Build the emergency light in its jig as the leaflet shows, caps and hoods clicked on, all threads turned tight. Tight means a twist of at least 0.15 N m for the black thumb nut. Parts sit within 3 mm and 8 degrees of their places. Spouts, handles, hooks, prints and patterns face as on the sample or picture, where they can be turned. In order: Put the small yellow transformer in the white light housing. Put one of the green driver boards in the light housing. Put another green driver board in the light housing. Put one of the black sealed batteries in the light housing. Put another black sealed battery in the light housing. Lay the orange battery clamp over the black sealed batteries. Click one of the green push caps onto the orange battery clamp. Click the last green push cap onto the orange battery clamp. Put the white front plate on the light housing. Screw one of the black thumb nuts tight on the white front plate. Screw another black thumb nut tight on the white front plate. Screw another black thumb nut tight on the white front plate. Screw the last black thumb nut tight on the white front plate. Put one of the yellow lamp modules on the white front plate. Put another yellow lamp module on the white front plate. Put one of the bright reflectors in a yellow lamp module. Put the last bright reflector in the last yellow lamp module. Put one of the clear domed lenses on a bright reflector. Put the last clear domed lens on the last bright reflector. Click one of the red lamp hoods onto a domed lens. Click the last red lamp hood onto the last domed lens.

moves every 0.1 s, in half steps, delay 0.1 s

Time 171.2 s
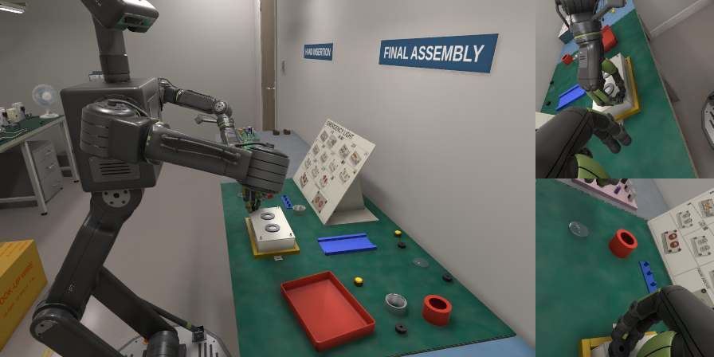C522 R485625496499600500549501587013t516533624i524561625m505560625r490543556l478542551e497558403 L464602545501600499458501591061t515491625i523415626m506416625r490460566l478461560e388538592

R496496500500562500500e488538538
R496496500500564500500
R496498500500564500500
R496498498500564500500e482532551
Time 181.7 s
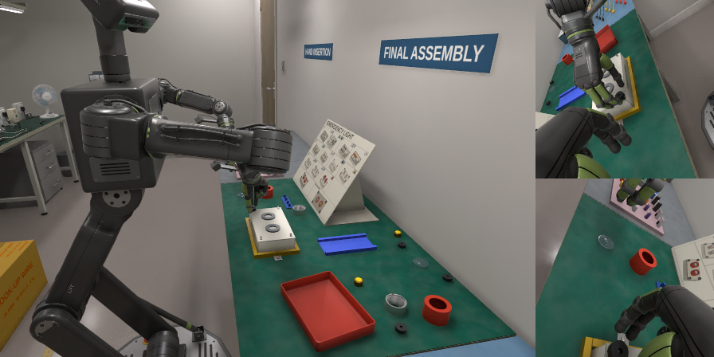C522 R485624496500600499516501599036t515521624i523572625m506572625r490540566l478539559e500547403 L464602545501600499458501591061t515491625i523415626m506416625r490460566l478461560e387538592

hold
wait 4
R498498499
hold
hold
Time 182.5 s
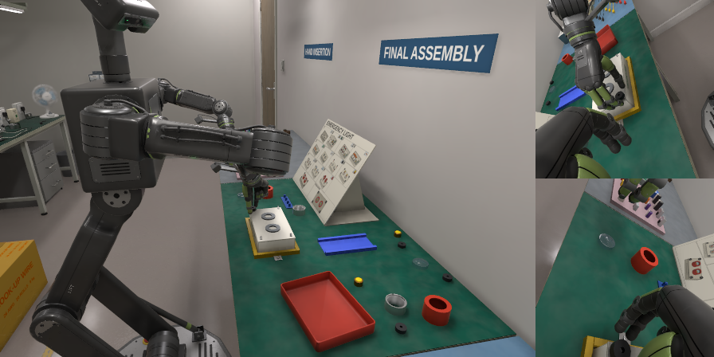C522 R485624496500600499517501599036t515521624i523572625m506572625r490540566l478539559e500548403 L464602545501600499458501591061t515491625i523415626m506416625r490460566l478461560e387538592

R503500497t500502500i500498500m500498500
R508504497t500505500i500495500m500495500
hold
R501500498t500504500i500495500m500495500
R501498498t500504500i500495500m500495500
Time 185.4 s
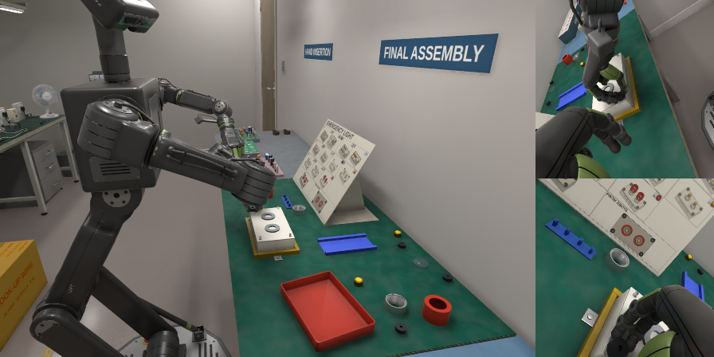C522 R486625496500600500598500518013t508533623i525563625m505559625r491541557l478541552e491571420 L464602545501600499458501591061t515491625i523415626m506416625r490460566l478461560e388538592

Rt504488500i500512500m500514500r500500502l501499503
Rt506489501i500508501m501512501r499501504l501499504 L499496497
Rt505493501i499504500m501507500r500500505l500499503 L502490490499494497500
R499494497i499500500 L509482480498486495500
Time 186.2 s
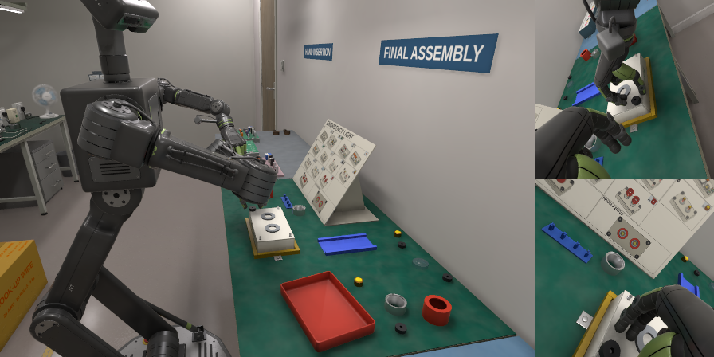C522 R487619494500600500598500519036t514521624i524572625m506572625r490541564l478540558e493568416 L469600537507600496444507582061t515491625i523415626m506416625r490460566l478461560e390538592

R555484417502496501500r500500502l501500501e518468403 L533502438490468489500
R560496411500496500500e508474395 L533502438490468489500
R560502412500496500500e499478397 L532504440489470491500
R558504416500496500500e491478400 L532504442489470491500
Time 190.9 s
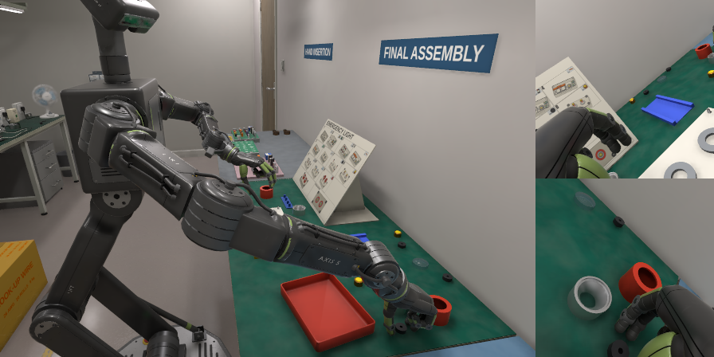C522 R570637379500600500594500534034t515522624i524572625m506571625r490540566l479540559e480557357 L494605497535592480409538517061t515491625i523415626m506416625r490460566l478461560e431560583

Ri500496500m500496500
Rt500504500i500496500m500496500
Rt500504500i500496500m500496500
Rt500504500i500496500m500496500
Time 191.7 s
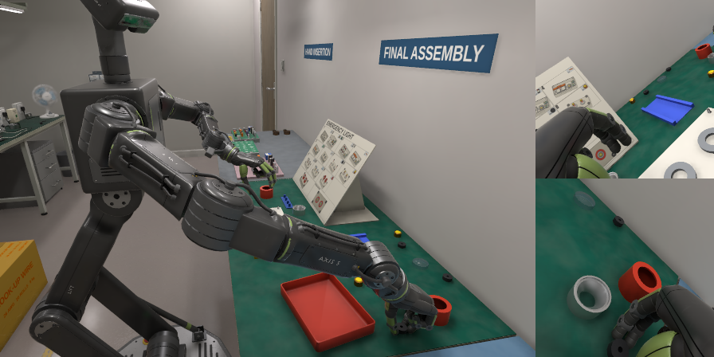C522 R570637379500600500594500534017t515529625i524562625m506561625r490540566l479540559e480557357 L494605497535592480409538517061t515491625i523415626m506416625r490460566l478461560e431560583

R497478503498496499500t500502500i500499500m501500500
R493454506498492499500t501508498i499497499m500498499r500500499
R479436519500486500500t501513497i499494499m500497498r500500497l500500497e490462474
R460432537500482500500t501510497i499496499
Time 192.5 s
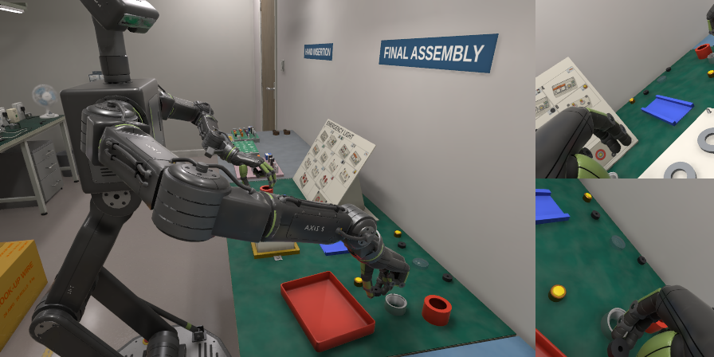C522 R554621394500600500584500554015t515531624i524562625m507560625r491540561l479540555e472546346 L494605497535592480409538517061t515491625i523415626m506416625r490460566l478461560e431560583

R420488579502476501500r500500497l500500498
R418490578500476500500l500500498e491490492
R419492576500476500500r499501497l500501498
R419490576502476501500
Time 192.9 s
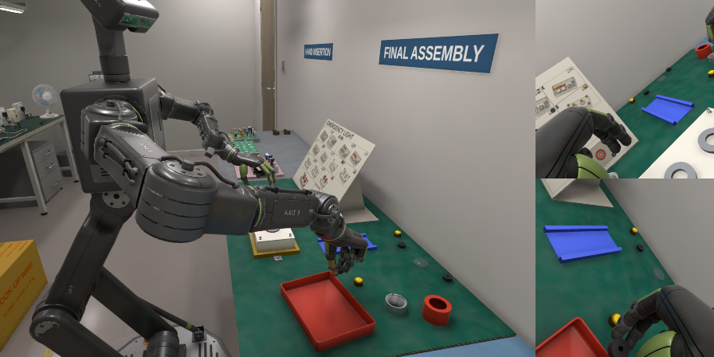C522 R537619411500600500573500568014t515532624i524562625m506560625r490541558l479541553e469544343 L494605497535592480409538517061t515491625i523415626m506416625r490460566l478461560e431560583

R419490576501476503500 L497500501
R420488579499476502500
R420490579500476500500t502513496r500501499l500500499
R419490576500476500500
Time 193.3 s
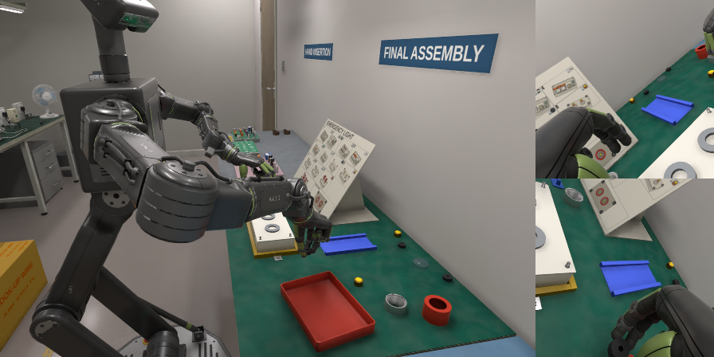C522 R519618427500600500560500580014t515532624i524562625m506560625r490541557l478541552e470546344 L494606497535592480409538517061t515491625i523415626m506416625r490460566l478461560e431560583

R419490576502476501500e524504521
R421490577502476501500
R424492574500476500500
R428494567500478500500
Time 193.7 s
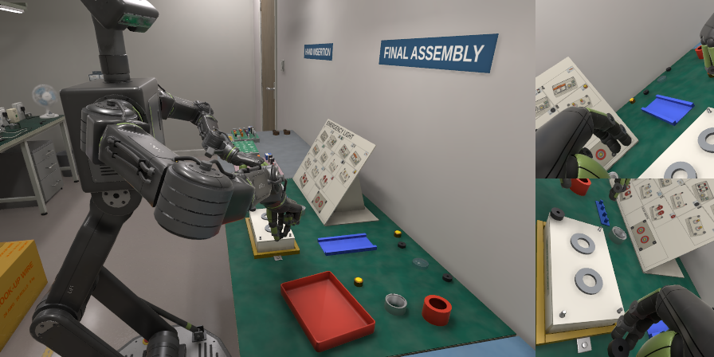C522 R502616443500600500544500590014t515532624i524562625m506560625r490542556l478541551e476548349 L494606497535592480409538517061t515491625i523415626m506416625r490460566l478461560e431560583

R442500553500482500500
R457506538501486503500
R476504520
R491500507
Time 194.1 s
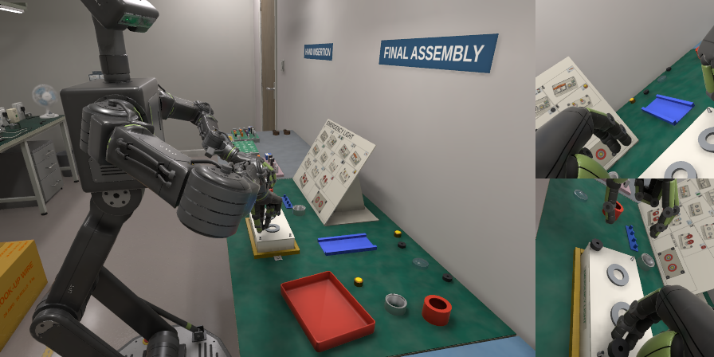C522 R493617452499600500535501594014t515532624i524562625m506560625r490542556l478541551e480551355 L494606497535592480409538517061t515491625i523415626m506416625r490460566l478461560e431560583

R497498501501500498500
hold
hold
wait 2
R499500497
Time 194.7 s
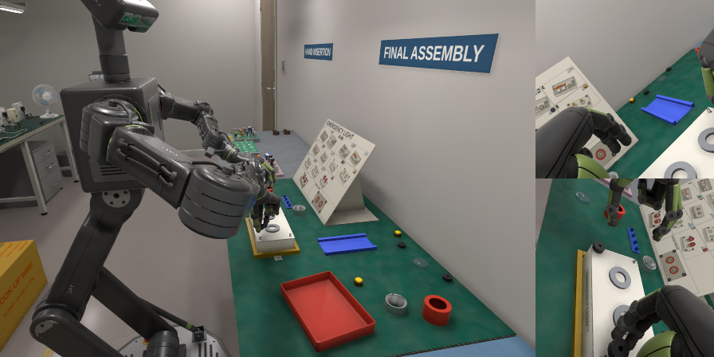C522 R493617452499600500535500594014t515532624i524562625m506560625r490542556l478541551e480551355 L494606497535592480409538517061t515491625i523415626m506416625r490460566l478461560e431560583

R500502496
hold
hold
hold
R498510499
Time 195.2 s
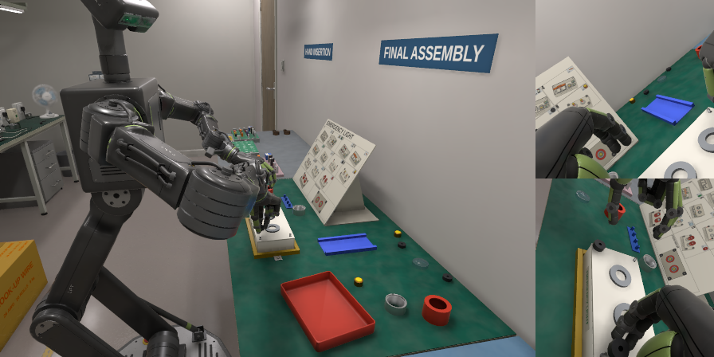C522 R493617451499600500535500594014t515532624i524562625m506560625r490542556l478541551e480551354 L494606497535592480409538517061t515491625i523415626m506416625r490460566l478461560e431560583

R498522499
R498524499502500501500
R498518499503502499500
R497510501501516498500
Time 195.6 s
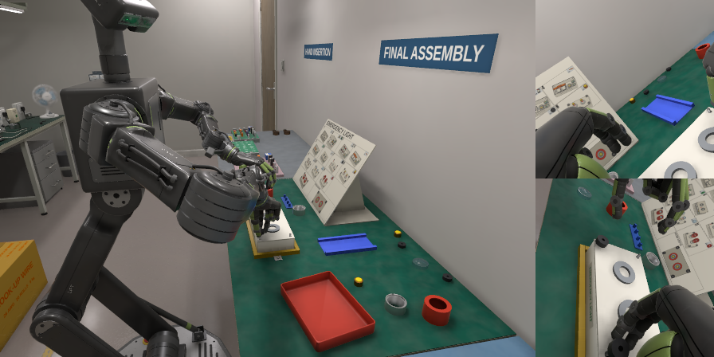C522 R493622451499600501535499594014t515532624i524562625m506560625r490542556l478541551e479554354 L494606497535592480409538517061t515491625i523415626m506416625r490460566l478461560e431560583

R496502500500530500500
R497500501500536500500
R501500503500536500500t501512496i498492497r500501500e502522512
R502500501500536500500
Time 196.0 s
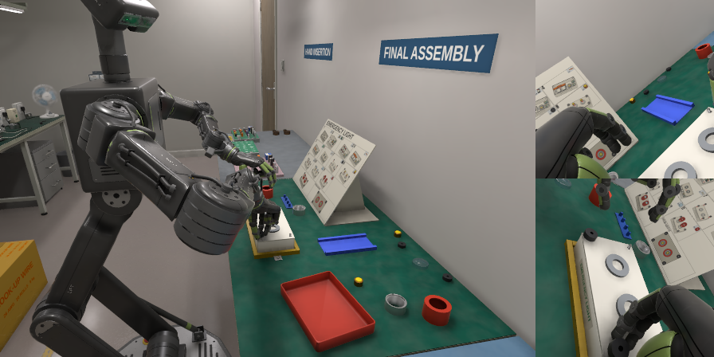C522 R493623452499600501554499584014t515532624i524562625m506560625r490542556l478541551e478559356 L494606497535592480409538517061t515491625i523415626m506416625r490460566l478461560e431560583

R501498498500538500500
R499498497501538498500
R499500497499538497500
R496500498498536499500
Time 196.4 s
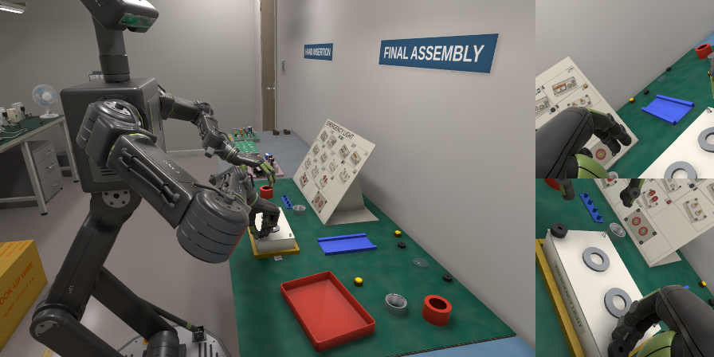C522 R493623452500600502575499566014t515531624i523561625m506560625r490543556l478541551e478565358 L494606497535592480409538517061t515491625i523415626m506416625r490460566l478461560e431560583

R496502500498536499500
R497504501500536500500
R500506500500534500500e509522530
R498504499498522499500
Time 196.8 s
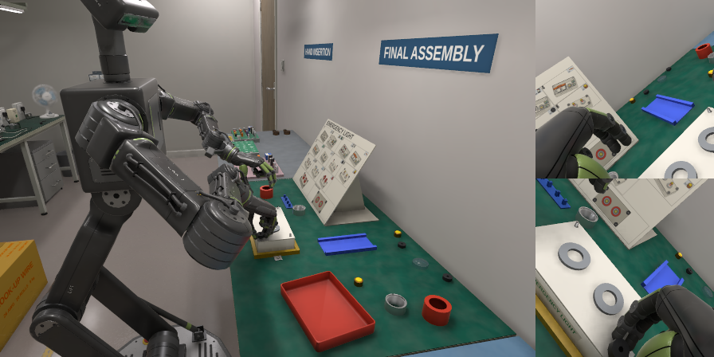C522 R493624452500600501590500543014t515531624i523561625m505560625r490543556l478541551e479571364 L494606497535592480409538517061t515491625i523415626m506416625r490460566l478461560e431560583

R498500499498508499500
hold
hold
R500500500t501507498i500497499m500497499 L498498499
R502500501t499500500i500499500m500499500
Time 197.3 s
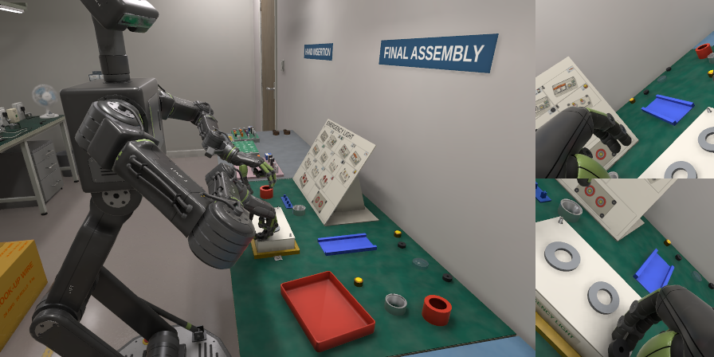C522 R493624452500600500593500537014t514531624i523561625m505559624r490543556l478541551e480572366 L494606497535592480409538517061t515491625i523415626m506416625r490460566l478461560e431560583

R504498502t500498500i500502500m500502500
R504496502501498498500t500497500i500505500m500505500
R506496502503486493500t501492499i500511500m500513500r500499502l500499501
R507496505505474489500t501492500i500509501r500499504l501497503
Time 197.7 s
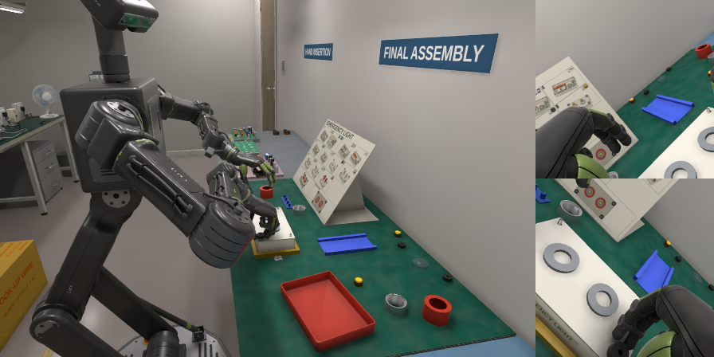C522 R494624452502600501591497541026t514524624i524566625m505565625r490542557l478541551e480571365 L494606497534592480409538517061t515491625i523415626m506416625r490460566l478461560e431560583

R504496521506468492500t502494500m501508501l501498505
R502498536503466497500t501497500r500499506
R513498540501466498500t502500500r500499505l500500502
R528498532500468500500t502503500r500499505l500500502
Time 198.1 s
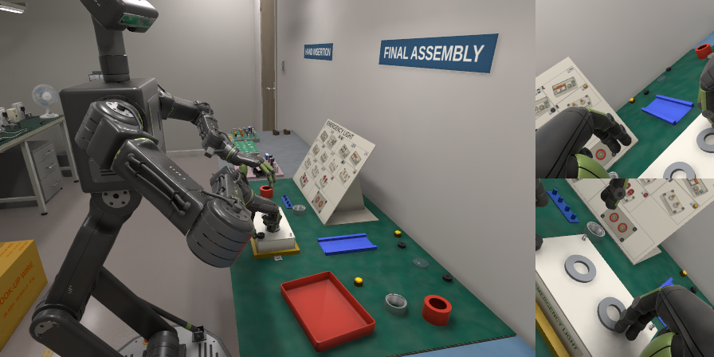C522 R496623459505600505578493562044t515513624i524572626m506573625r490541563l479539556e481569365 L494605497535592480409538517061t515491625i523415626m506416625r490460566l478461560e431560583

R537498505500468500500t501506500r500500502
R536498478501468498500t497509500r500500502l500500502e497454466
R511498459501468498500t493507500
R483500453500468500500t491501500l501500502
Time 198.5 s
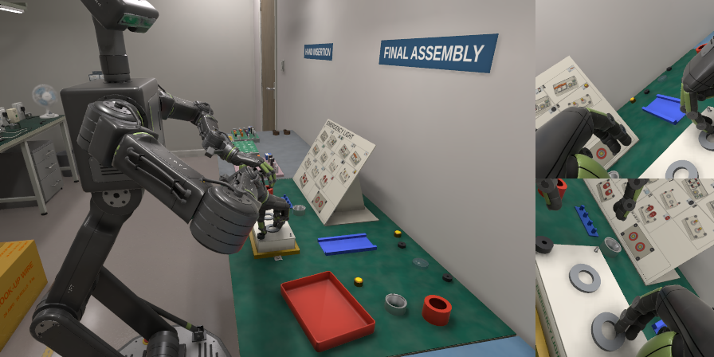C522 R502623458505600506562493578032t518526624i524572626m506573625r490541566l478539558e481560360 L494606498535592480409538517061t515491625i523415626m506416625r490460566l478461560e431560583

R460502467500468500500t494497500
R452500490502466501500t497496500
R456498516499466502500t501495501
R466498533499468502500t504496501
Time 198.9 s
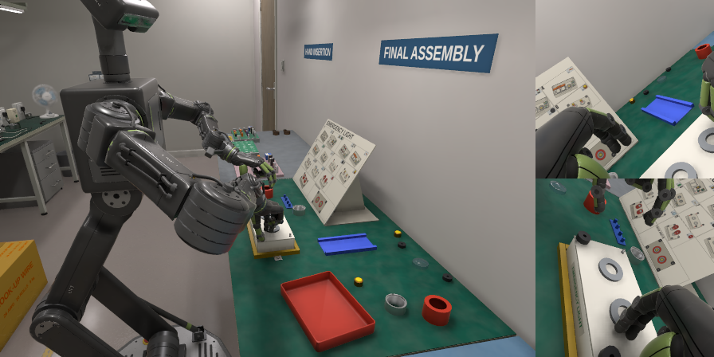C522 R494623454503600507541493591037t509521624i524572626m506573625r490540566l479539559e479556355 L494605497535592480409538517061t515491625i523415626m506416625r490460566l478461560e431560583

R485498546500468500500t506499501
R504500545500466500500t507504500
R525500528500466500500t505509499e543448542
R540500504500468500500t500510499e536428533
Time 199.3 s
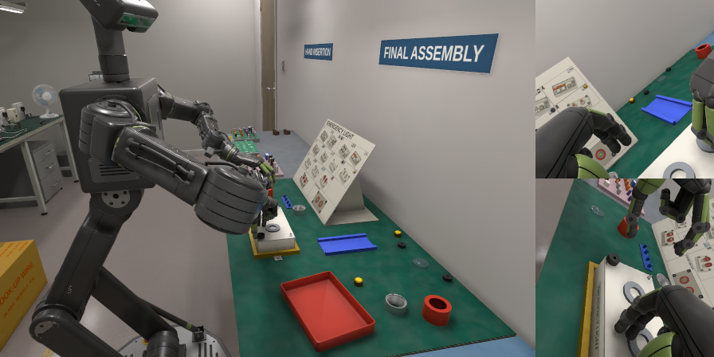C522 R493624462500600507517493598041t522516625i524572626m506573625r490541566l479539559e487550364 L494606497535592480409538517061t515491625i523415626m506416625r490460566l478461560e431560583

R534498476500468500500t495508499e519430512
R517498455500468500500t492501500e501452494
R488500451501468498500t493495501e488480477
R465502461500468500500t496491502
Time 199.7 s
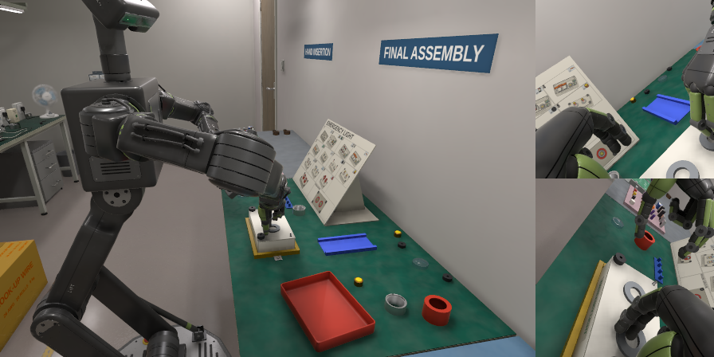C522 R497623456499600508494492600028t514529623i524572626m506573625r490541566l479539559e488540364 L495606498535592480409538517061t515491625i523415626m506416625r490460566l478461560e431560583

R451502483499466502500t498490501
R449498508499466502500t503492501
R461500531500466500500t505496501
R479500543500466500500t506501500
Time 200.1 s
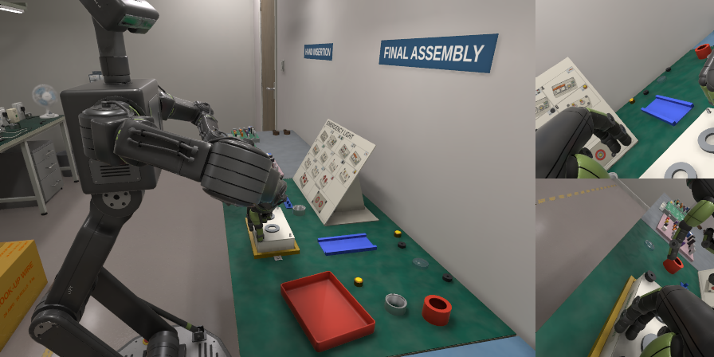C522 R488624456498600507470492595044t512513625i524572626m506573625r490541566l479539559e489544364 L494605497535592480409538517061t515491625i523415626m506416625r490460566l478461560e431561583

R505498539500468500500t504506500
R529498528500468500500t499510499
R540498502500466500500t493510499e510516526
R537498475501466498500t488503500
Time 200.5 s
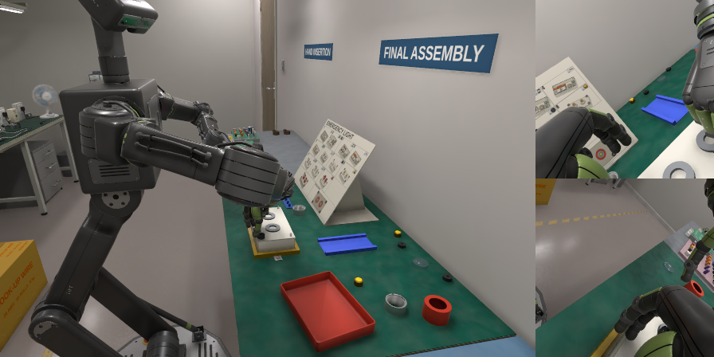C522 R491623461495600506448492585029t523528623i524572626m506573625r490541566l479539559e492548372 L494605497535592480409538517061t515491625i523415626m506416625r490460566l478461560e431560583

R515500454500466500500t489495501
R494502449500468500500t494492502
R489500465500480500500t498491502
Rt502492501
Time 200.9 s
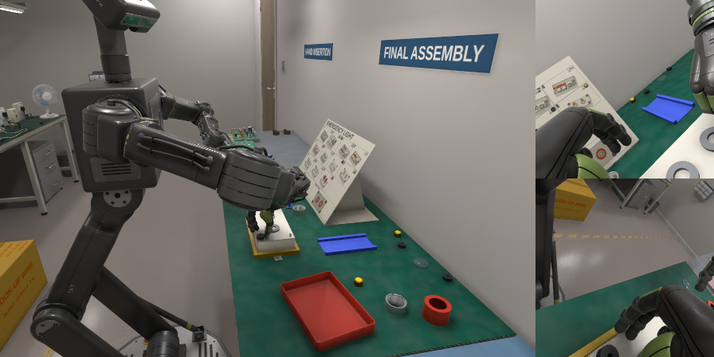C522 R492624453494600506432492573035t510522624i524572626m506573625r490541566l479539559e491549370 L495606497534592480409538517061t515491625i523415626m506416625r490460566l478461560e431560583

Rt503496500
Rt504500500
Rt503502500
hold
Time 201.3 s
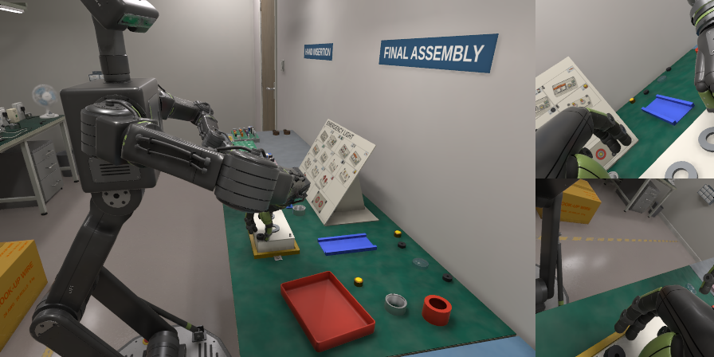C522 R492624453494600506432492573038t514520625i524572626m506573625r490541566l479539559e491549370 L494606497534592480409538517061t515491625i523415626m506416625r490460566l478461560e431560583

R486498496500498500500
R467498495
R456500505500496500500t501501500
R457500525e511496520
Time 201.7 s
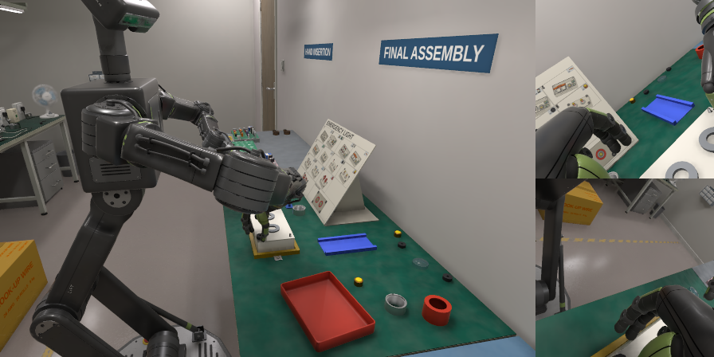C522 R488624453494600506430492571041t514516625i524572626m506573625r490541566l479539559e490549369 L494606497535592480409538517061t515491625i523415626m506416625r490460566l478461560e431560583

R478498541500496500500t502506499e519496537
R511496546500496500500t500508499
R535498530500496500500t497506499
R546498500500496500500t495502500
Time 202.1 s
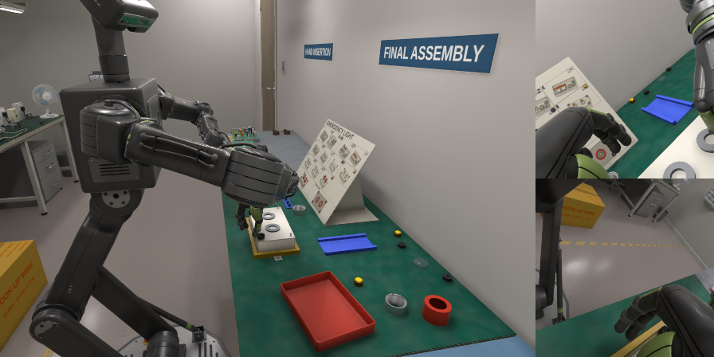C522 R487624460494600505428492569031t519526624i524572626m506573625r490541566l479539559e494549376 L494606497535592480409538517061t515491625i523415626m506416625r490460566l478461560e431560583

R537500470501496498500t495497500
R516500453501496498500t497494501
R489500454500496500500t500492501
R463500469499496502500t502492502
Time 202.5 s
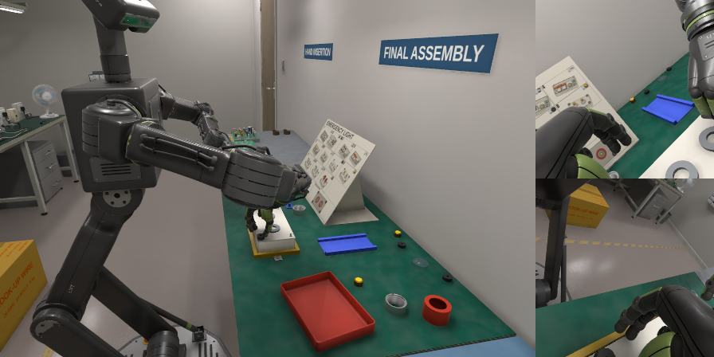C522 R492623454494600505426492567034t509523624i524572626m506573625r490541566l479539559e492550372 L494606497535592480409538517061t515491625i523415626m506416625r490460566l478461560e431560583

R453500493499496502500t505495501e497496492
R453500519499496502500t508501501e507498514
R469502537499496502500t512507501e514504532
R496502544499496502500t513515500
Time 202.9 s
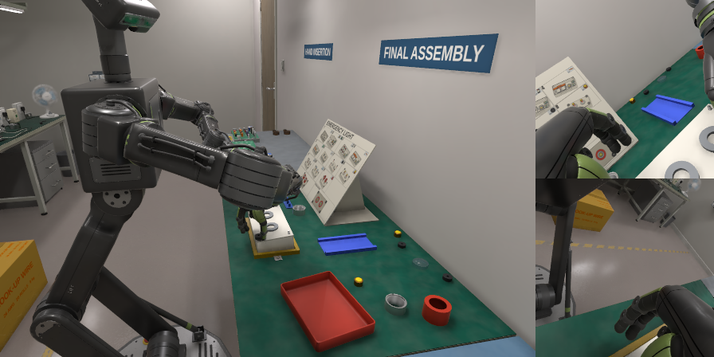C522 R486623456495600505425493565054t511504624i524572626m506573625r490541566l479539559e493549373 L494605497535592480409538517061t515491625i523415626m506416625r490460566l478461560e431560583

R521504533501496503500t510522500
R532504507501496503500t504528499
R524502480501496503500t502529498
R508500460501496503500t503523497
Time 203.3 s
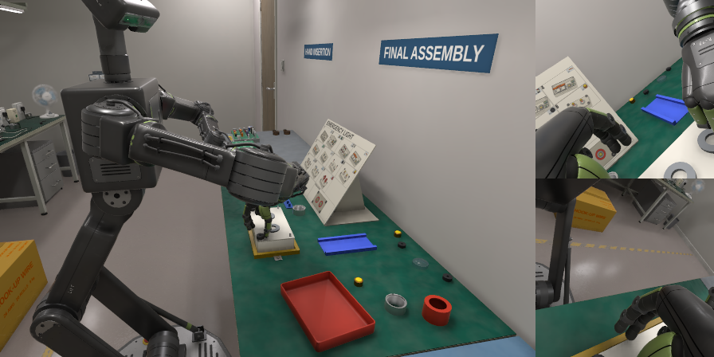C522 R492624458494600504423493563037t517520625i524572626m506573625r490541566l479539559e494550377 L495606497534592480409538517061t515491625i523415626m506416625r490460566l478461560e431560583

R485500459501496503500t502516497
R461498468499496502500t505510497e490494474
R448498490500496500500t506508498e496496489
R447500516499496502500t506506498e504502511
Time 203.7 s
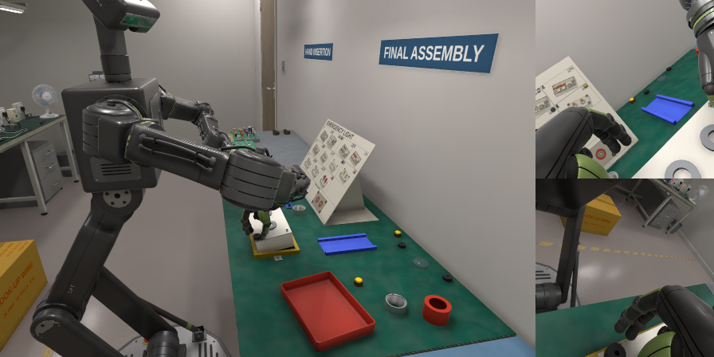C522 R488623452494600504421493561029t514528623i524572626m506573625r490541566l479539559e492549372 L494606497534592480409538517061t515491625i523415626m506416625r490460566l478461560e430560583

R469502537499496502500t506504499e513508532
R501502548501496503500t502505499e519508547
R526500540502496501500t496508499
R541500516502496501500t489511499
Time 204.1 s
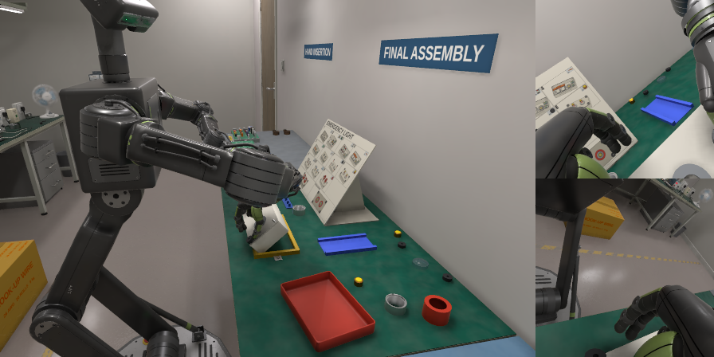C522 R487623458493600503419493559038t532519624i524572626m506573625r490541566l479539559e495549378 L494605497534592480409538517061t515491625i523415626m506416625r490460566l478461560e431560583

R537504490503496499500t484512499
R515506470504496502500t484512499
R487502464502496501500t490511498
R465500470502494501500t494505499
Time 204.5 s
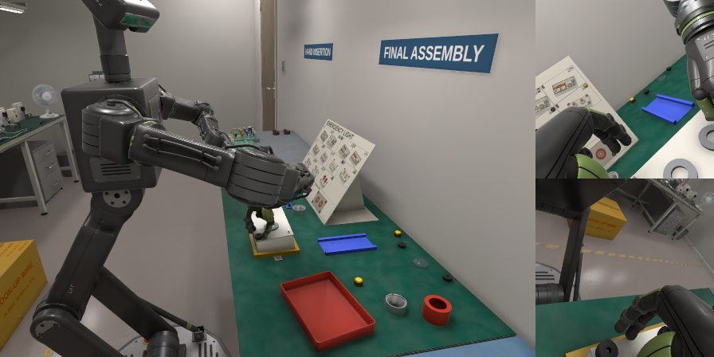C522 R492624453493600504418492556029t512528623i524572626m506573625r490541566l479539559e493550375 L495606498534592480409538517061t515491625i523415626m506416625r490460566l478461560e430560583

R453498488t499502499e495496487
R449500513499496502500t505503500e504496506
R464502532499496502500t509504500
R495506548499496502500t509507500
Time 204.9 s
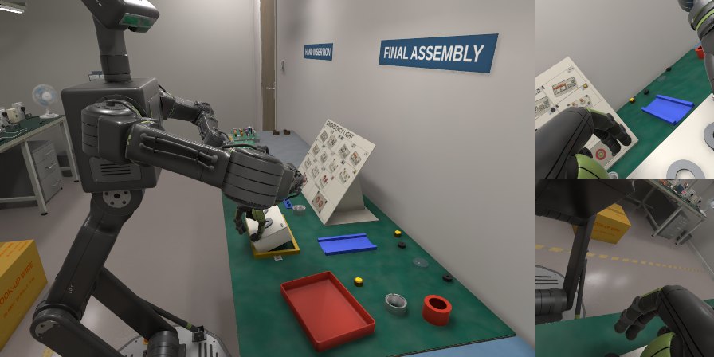C522 R484623454494600504416493554039t511518624i524572626m506573625r490541566l479539559e494549375 L494606497534592480409538517061t515491625i523415626m506416625r490460566l478461560e431560583

R522508540499496502500t506510499
R538510514501494503500t499514499
R534508486503494503500t494516498
R518502464501496503500t499511499
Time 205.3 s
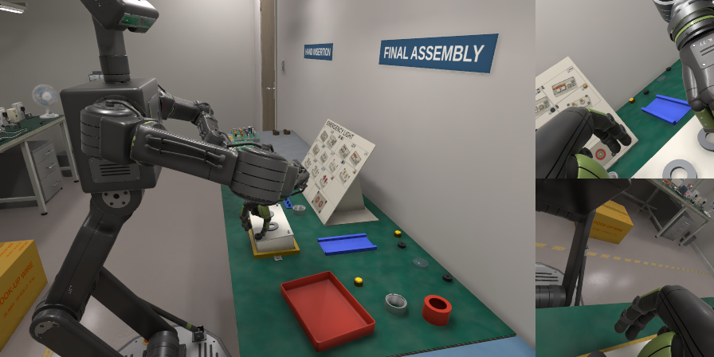C522 R491624457493600503414492551030t516527624i524572626m506573625r490541566l479539559e495551380 L495606498534592480409538517061t515491625i523415626m506416625r490460566l478461560e431560583

R506498461t499502500e492494477
R500498476500498500500t501497501e497492488
Rt505498500
R495498496500500500500t506498500
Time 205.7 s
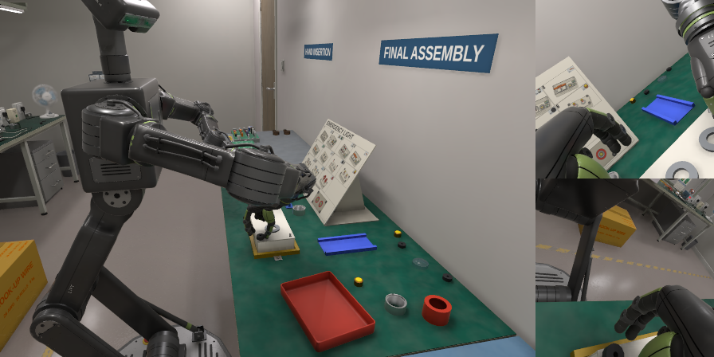C522 R492624453493600503414492550032t511525624i524572626m506573625r490541566l479539559e494550377 L494606497534592480409538517061t515491625i523415626m506416625r490460566l478461560e430560583

R496498498t507498500
R502500496497500497500t504500501i500494500m500495500
R505504493494500489500t502500501
R508504492495500487500t500499500i500494500m500495500
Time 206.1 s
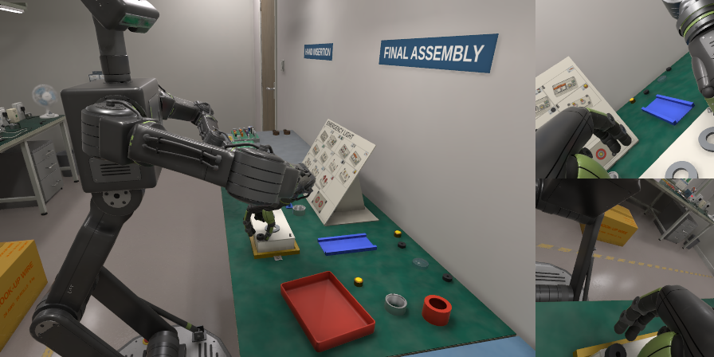C522 R493624452496600501413496550030t516523625i524568626m506569626r490541566l479539559e494549377 L494606497535592480409538517061t515491625i523415626m506416625r490460566l478461560e431560583

R504502495497500492500t499499500i500494500m500494500
R501500498i500494500m500495500
Ri500494500m500495500
Ri500499500m500495500
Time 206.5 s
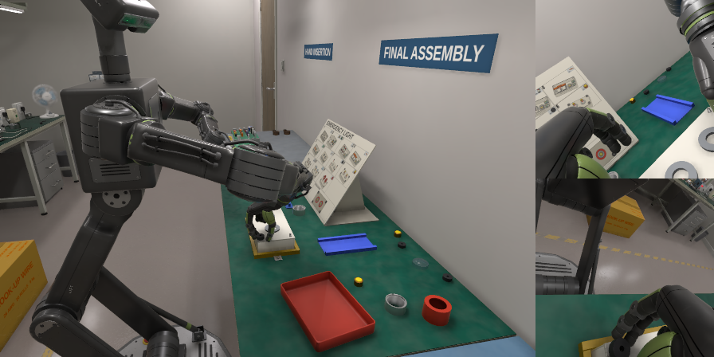C522 R493625451500600500413500550026t515522625i524563626m506563625r490541566l479539559e494549377 L494606497535592480409538517061t515491625i523415626m506416625r490460566l478461560e431560583

Ri500500499m500495500
R501500498500502500500t500505499i499495499m500498499
R501500498500504500500t501513497i499491497m499495497r500500498l500500499
R501500498500510500500t502521494i498487496m499491495r500500497l500500497
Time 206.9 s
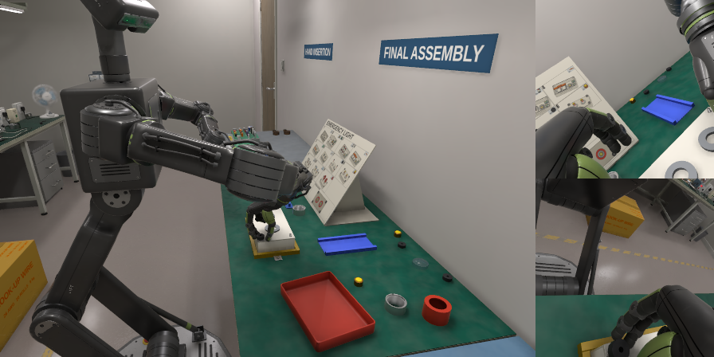C522 R493625451499600500414499551019t515527624i524560626m506561625r490541566l479539559e494549377 L494606497535592480409538517061t515491625i523415626m506416625r490460566l478461560e431560583

R501500498500516500500t502523493i498486495m499489495
R500498496500532500500r500500497l501500497
R500498496499556497500i497486495m500489495r500500497l501501498e481490457
R502498496499570497500r500500497l501501498
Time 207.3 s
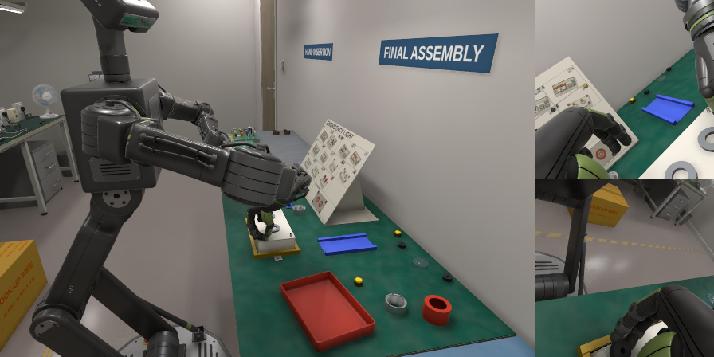C522 R493625451499600499429500570014t513531623i524558625m506561625r490540562l479539555e492548371 L494606497535592480409538517061t515491625i523415626m506416625r490460566l478461560e431560583

R502498496501576498500i497488496r500500497l500500498e477480453
R504500495500574500500t506520493m499487495r500500497l500500498
R504500495500570500500
R506500496501566498500t510519494i498490496m499487495r500501497l500501498
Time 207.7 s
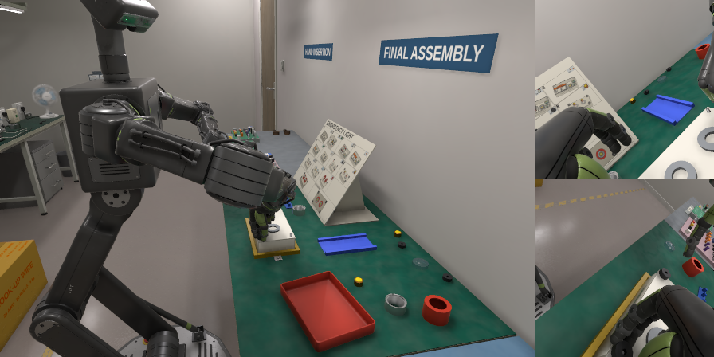C522 R493625451499600499474500596013t509532623i523556625m507563625r490540559l479540553e488544363 L494605497535592480409538517061t515491625i523415626m506416625r490460566l478461560e431560583

R504500495501562498500m499485494e487488479
R502500494500558500500t512519494e477526473
R501500494500560500500t512519493m499485493r499501499l500501499e463564464
R501500492498570499500
